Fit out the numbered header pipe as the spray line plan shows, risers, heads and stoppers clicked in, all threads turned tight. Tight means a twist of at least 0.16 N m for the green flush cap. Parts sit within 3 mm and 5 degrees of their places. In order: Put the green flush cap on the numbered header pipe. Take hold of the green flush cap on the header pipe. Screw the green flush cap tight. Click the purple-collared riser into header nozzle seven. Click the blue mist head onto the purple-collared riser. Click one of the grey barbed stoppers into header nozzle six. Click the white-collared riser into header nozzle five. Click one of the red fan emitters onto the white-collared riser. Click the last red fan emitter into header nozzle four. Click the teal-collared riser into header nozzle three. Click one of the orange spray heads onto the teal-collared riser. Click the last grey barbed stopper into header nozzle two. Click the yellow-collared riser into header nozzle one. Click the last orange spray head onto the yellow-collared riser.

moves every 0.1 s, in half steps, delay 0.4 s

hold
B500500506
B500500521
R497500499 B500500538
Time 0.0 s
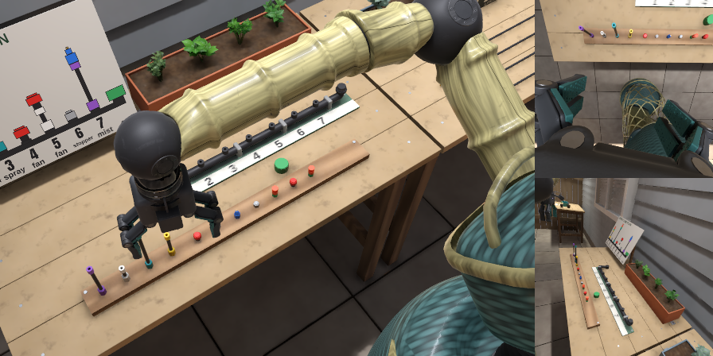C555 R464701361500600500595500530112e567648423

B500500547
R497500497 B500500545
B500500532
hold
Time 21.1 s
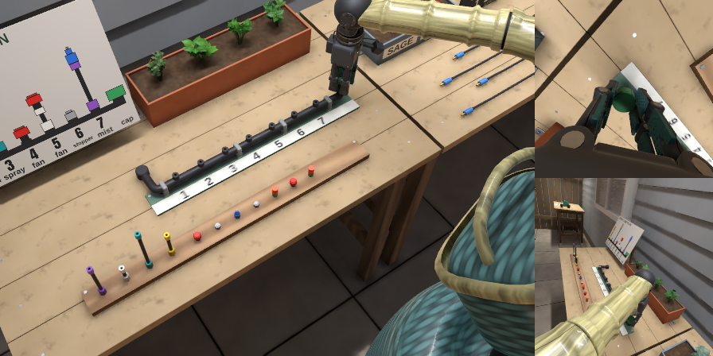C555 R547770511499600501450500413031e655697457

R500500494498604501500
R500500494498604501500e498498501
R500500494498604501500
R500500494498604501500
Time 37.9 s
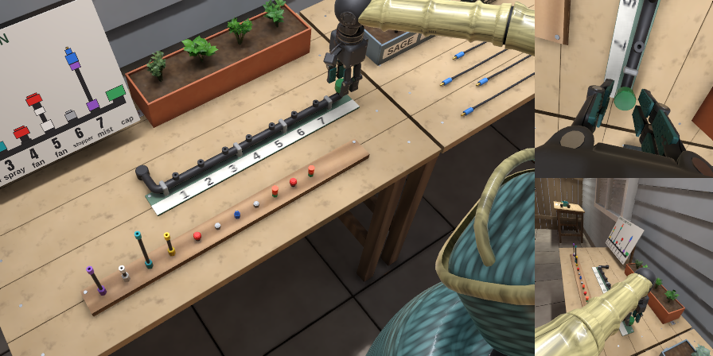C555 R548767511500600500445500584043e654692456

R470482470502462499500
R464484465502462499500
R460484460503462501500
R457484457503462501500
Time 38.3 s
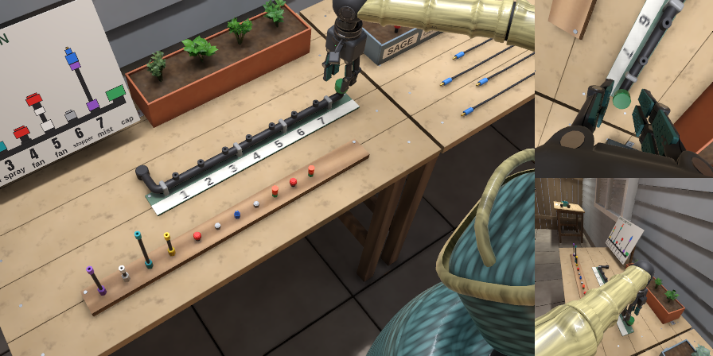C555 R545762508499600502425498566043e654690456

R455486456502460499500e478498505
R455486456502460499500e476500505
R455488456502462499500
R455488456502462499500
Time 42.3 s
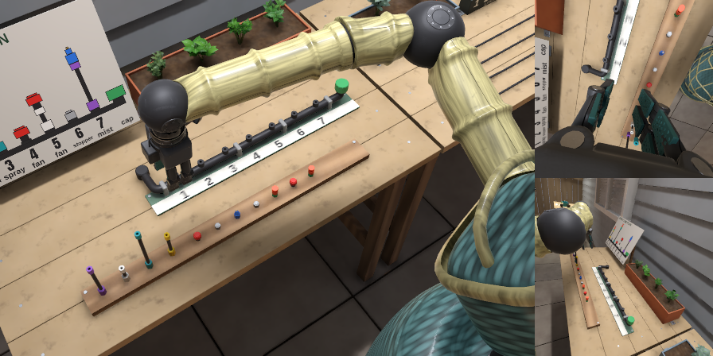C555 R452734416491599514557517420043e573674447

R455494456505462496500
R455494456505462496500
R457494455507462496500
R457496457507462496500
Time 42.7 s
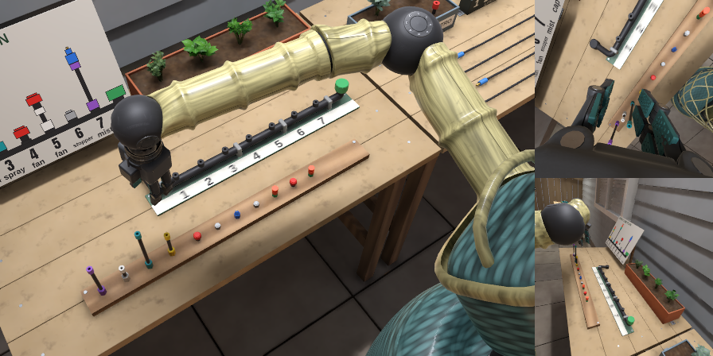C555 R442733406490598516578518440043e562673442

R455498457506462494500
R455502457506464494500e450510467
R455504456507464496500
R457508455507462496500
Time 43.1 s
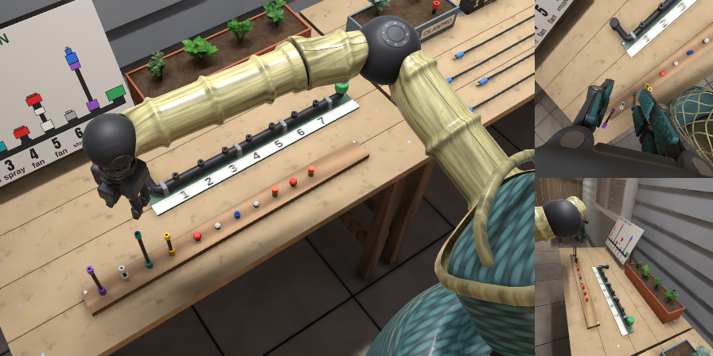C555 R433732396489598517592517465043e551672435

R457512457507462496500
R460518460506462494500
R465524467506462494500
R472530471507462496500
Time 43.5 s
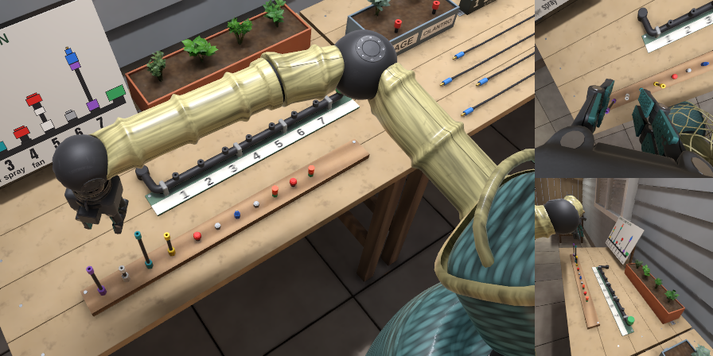C555 R423732387488598518599513493043e541674428

R478536477507462496500
R484540482506462494500
R488542487506462494500
R494542494506468494500
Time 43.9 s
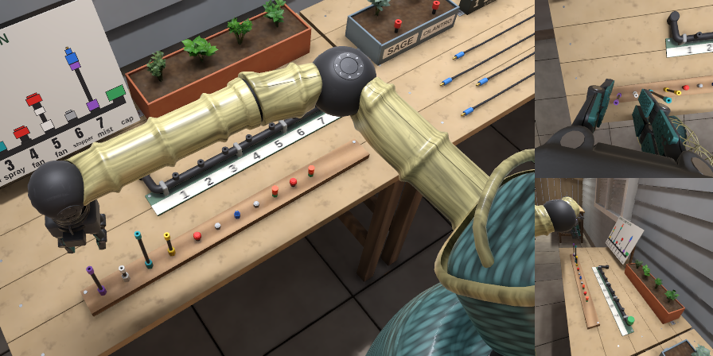C555 R415736379488597520597508522043e532676420

R499546498505478496500
R500542500502488499500
R500536500500494500500
R500522500
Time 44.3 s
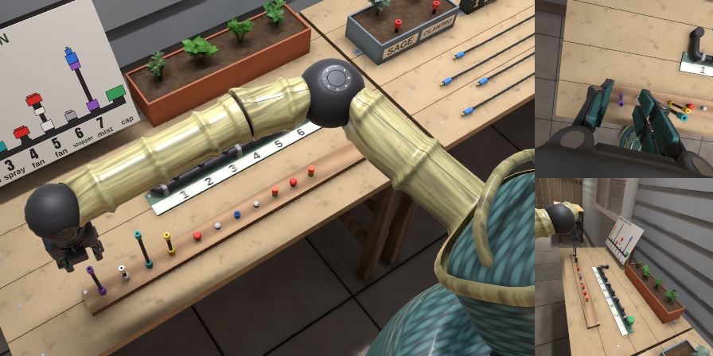C555 R411745376486597521587502548043e527680417

hold
hold
hold
hold
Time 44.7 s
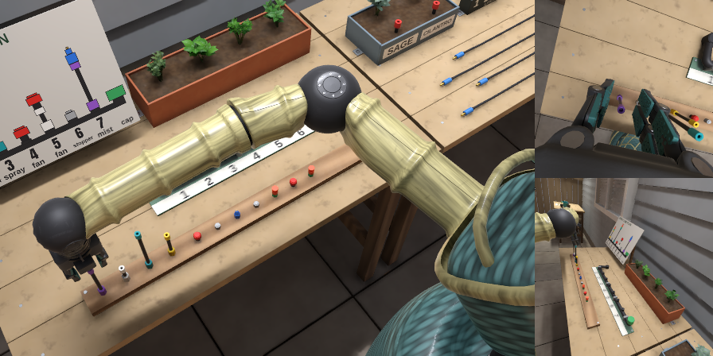C555 R411754376486597521583500556043e526684418

hold
R502500499
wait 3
R500504500500500500489
R500506500500500500460
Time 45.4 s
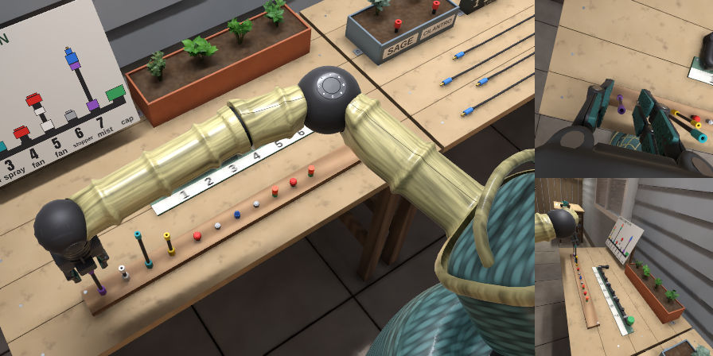C555 R412754376486597521583500555043e526685418

R500504500500500500460
R500500500500500500475
hold
hold
hold
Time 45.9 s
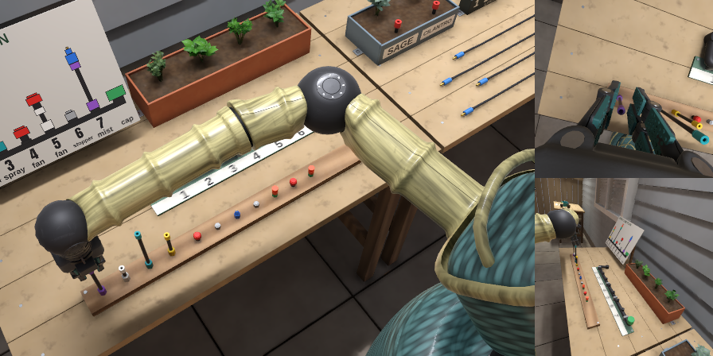C555 R412755376486597521583500555013e526685418

R499488498
R500476500
R493464511
R484460524
R473464542
R467472556
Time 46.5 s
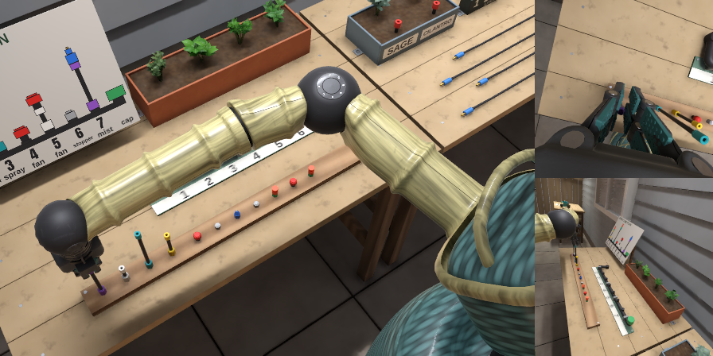C555 R411754376486597521583500555011e526685418

R476478564
R495482564
R522484569
R545484576
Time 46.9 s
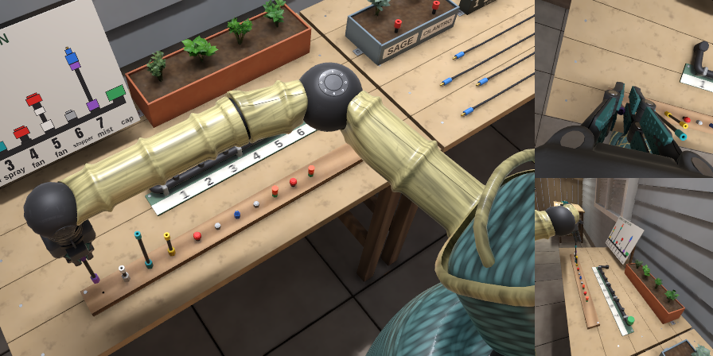C555 R408747380486597521583500556011e526682417

R562486577e567494561
R572486576e574496563
R578486574
R581486571
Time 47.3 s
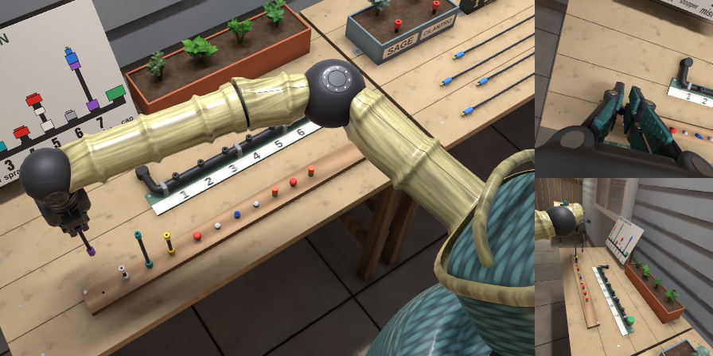C555 R407743394486597521583500555011e529681420

R585488570
R587488569
R586488567
R587488565e588496541
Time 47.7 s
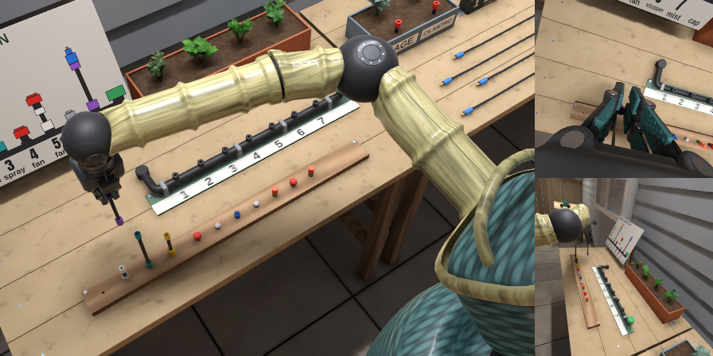C555 R421740411485597521583501556011e545680433

R587490563e590502539
R587490563e590500535
R587490563e591498530
R587488565e592500526
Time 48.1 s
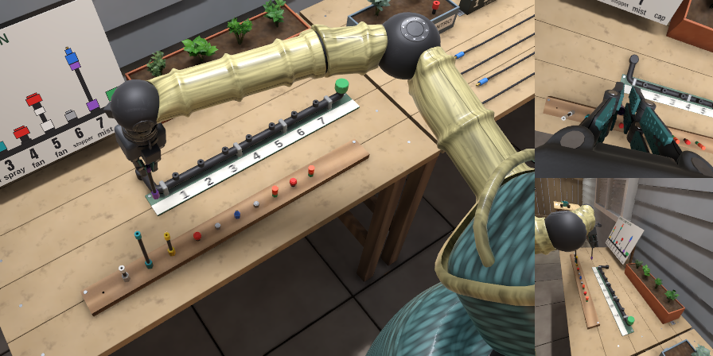C555 R439737426485597521583501556011e565677445

R587490565e591502522
R585490565e589502518
R585490565e591504516
R585490565
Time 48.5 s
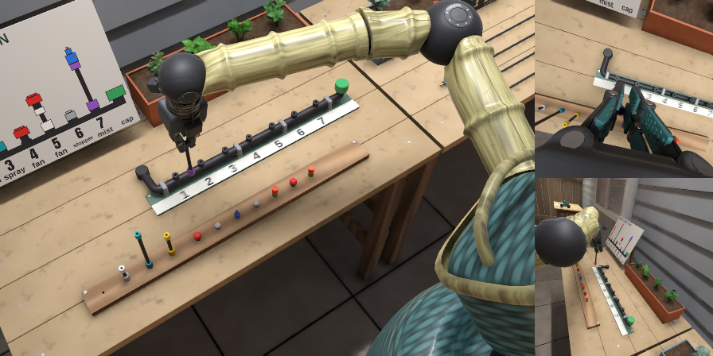C555 R458735440485597521583501556011e585677452

R586492567
R584492568
R584492568
R584492566e580512500
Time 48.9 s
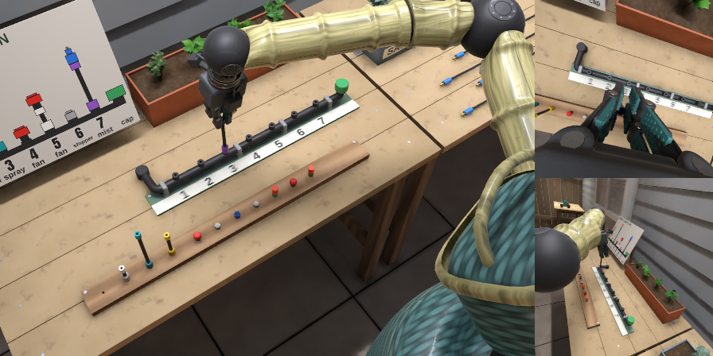C555 R476733454485597521583500556011e605678457

R583494570e577516499
R581496571e572516496
R578496574
R575498573
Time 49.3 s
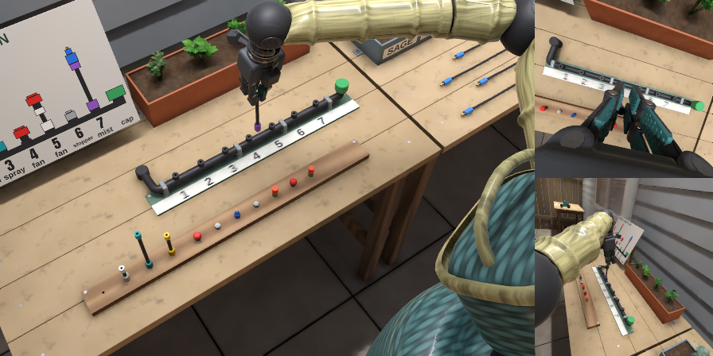C555 R495731469485597521583500556011e624679458

R571502572
R563508568
R551516557
R540520542
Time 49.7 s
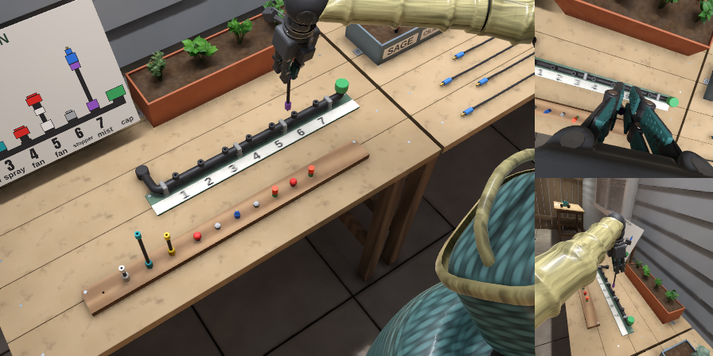C555 R512730484485597521583501556011e640682457

R524524524e518518498
R509526510e509520501
R501520504
hold
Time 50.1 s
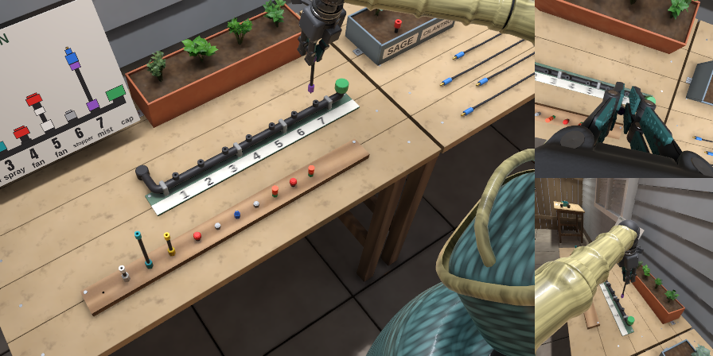C555 R526732499485597521583501556011e650684456

hold
hold
hold
R497500499
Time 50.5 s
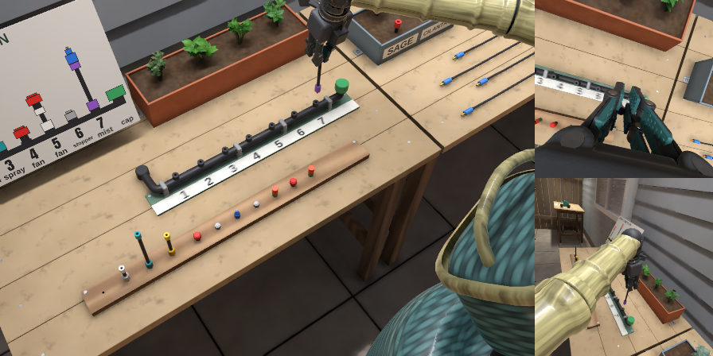C555 R529737503486597521583500556011e653688456

R495500497
hold
hold
R500498500
hold
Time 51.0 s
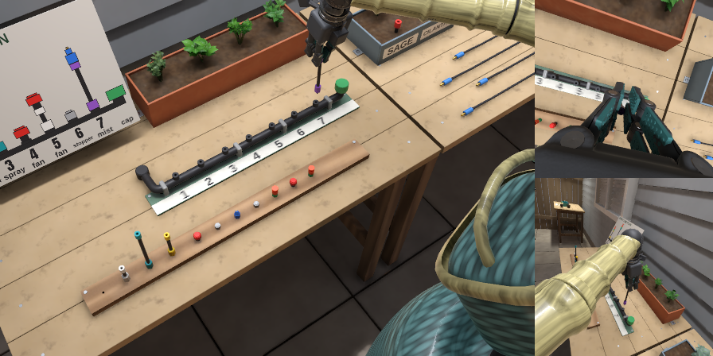C555 R529737503486597521583500555011e653688456

R502500499
R502510499
R499520498
R497524499
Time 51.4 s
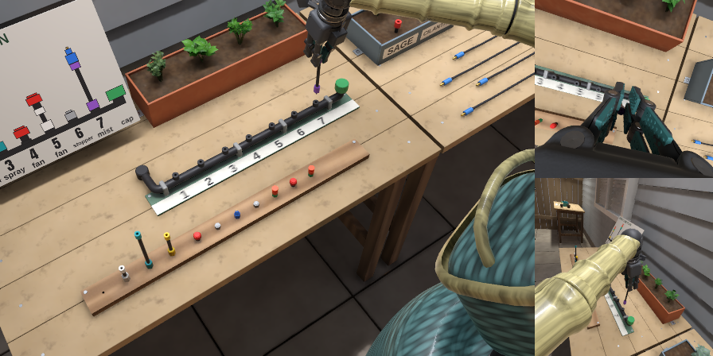C555 R529737502486597521583500555011e652688456

R498524501
R500520500
R501516497
R499512498
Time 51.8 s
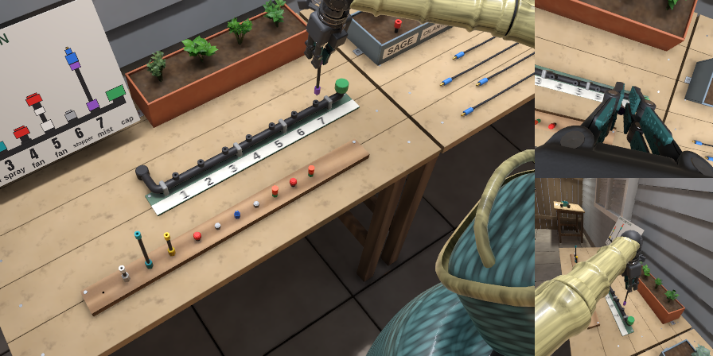C555 R529739502486597521583500555011e653689456

R500510500
R500510500
R500510500
R499506498
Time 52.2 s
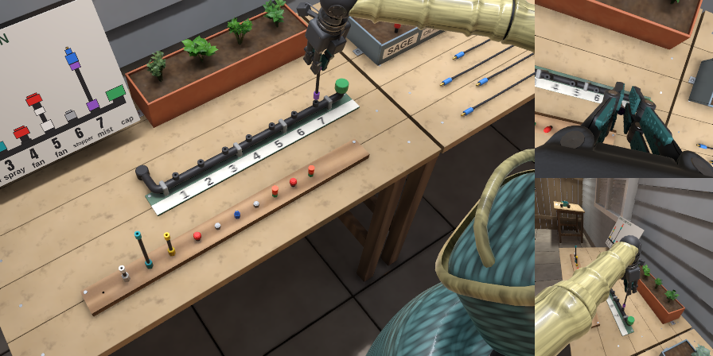C555 R529743502486597521583500555011e653690456

R499504498
hold
hold
R498508501
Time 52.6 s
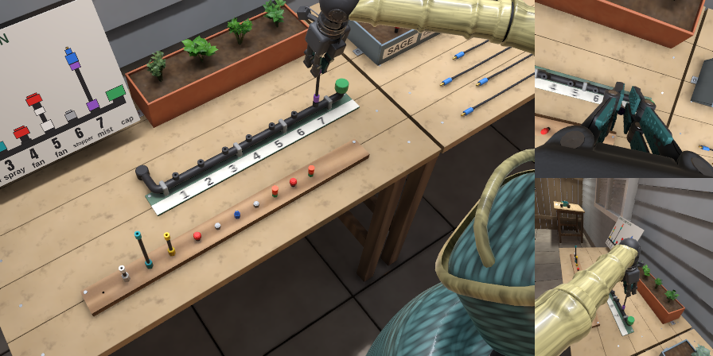C555 R529746503486597521583500555011e653691456

R499516503
R499520503
R499526503
hold
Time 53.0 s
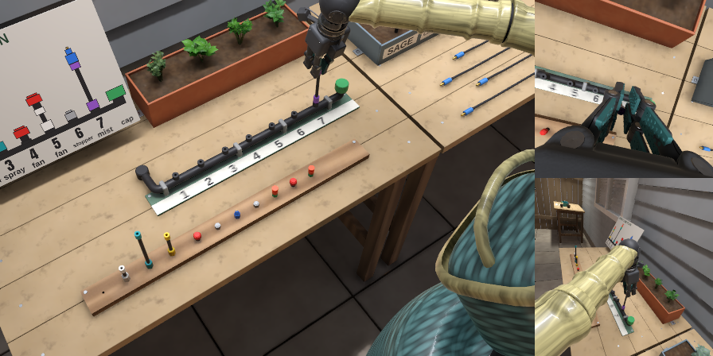C555 R529746502486597521583500555011e653691456

R499522503
R498514501
R500504500
R500498500
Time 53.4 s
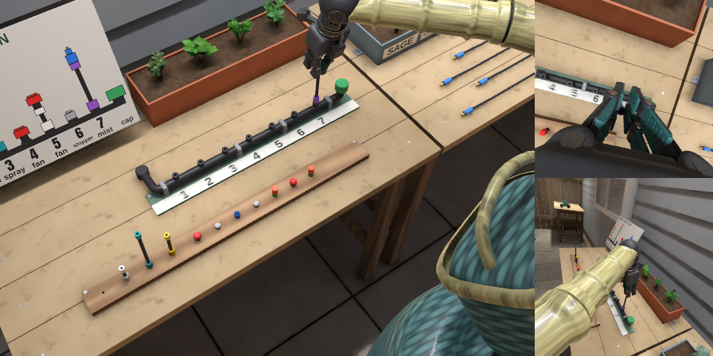C555 R529747503486597521583500555011e653691456

R500494500
R499492498
hold
hold
R499492498500500500521
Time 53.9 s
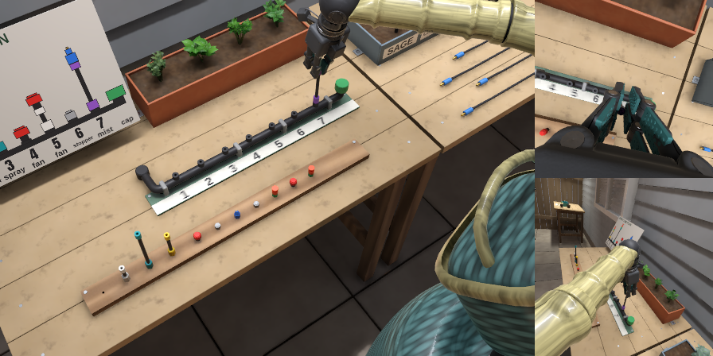C555 R529747503486597521583500555011e653691456

hold
R499496498
hold
R500492500
R499470498e498496501
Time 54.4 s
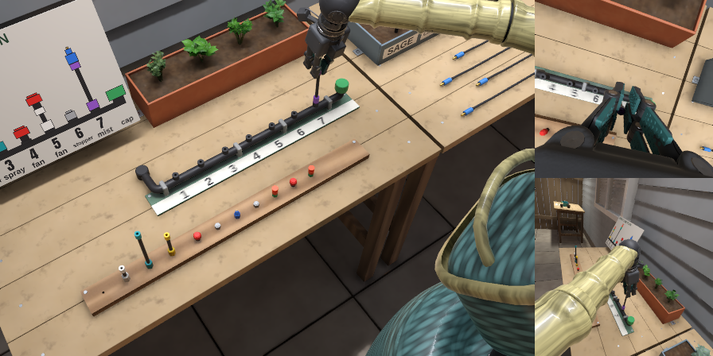C555 R529746503485597521583500555016e653691456

R495452491
R487448479
R475454462
R463468442
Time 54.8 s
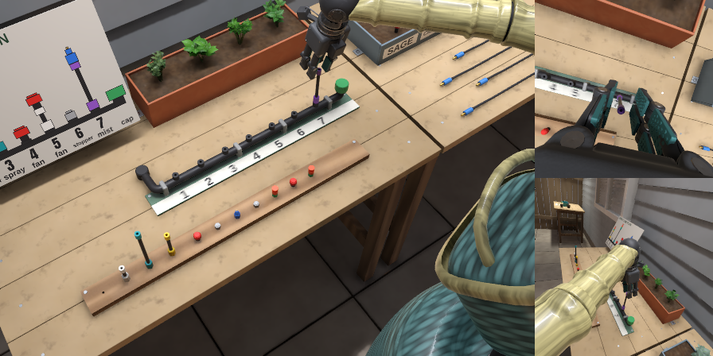C555 R529745503486597521583500555032e653690456

R454488426
R446506414
R445522410e461502508
R444532409
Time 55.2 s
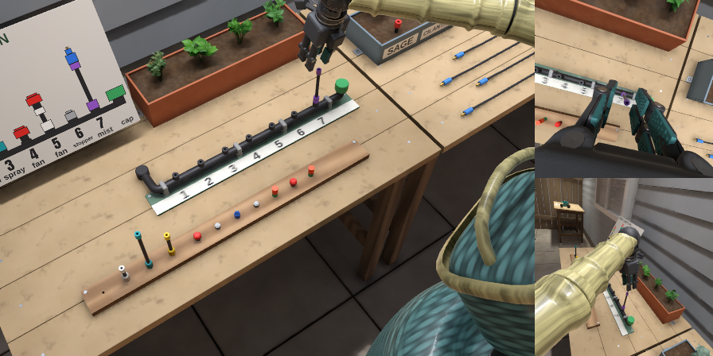C555 R526735498485597521583500555032e651686456

R447538412
R447542412
R447544412e444512509
R448546414e440514508
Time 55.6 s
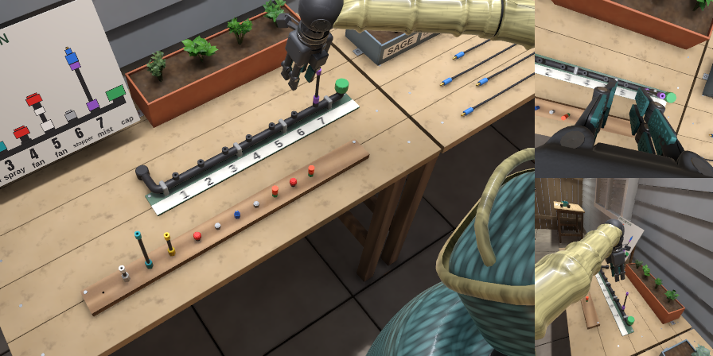C555 R516736481486597522583500555032e644684457

R448548416e437514507
R448546416e430514505
R448546414e428514504
R448546414e427514502
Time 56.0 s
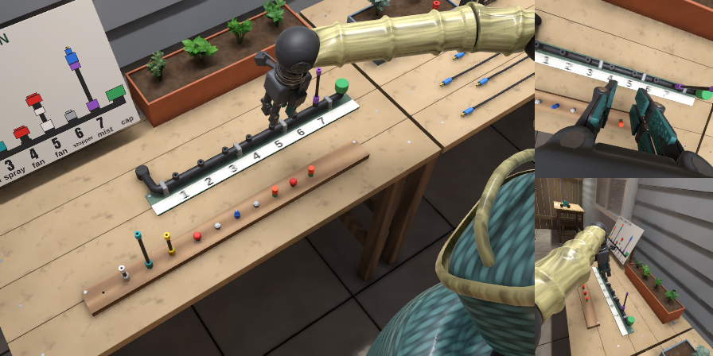C555 R505744462486597522583500555032e633685459

R448544416e424514499
R450542419e424518497
R457544430e429520495
R468548445e446522496
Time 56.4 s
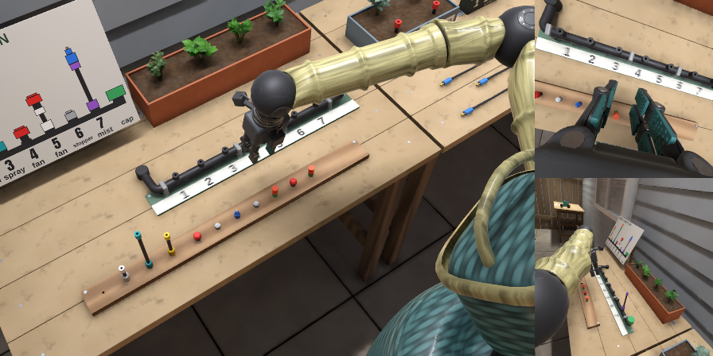C555 R494755444486597521583500555032e618688460

R480552464e461528497
R491556484e479532500
R497550497e490526501
R500536500e496520501
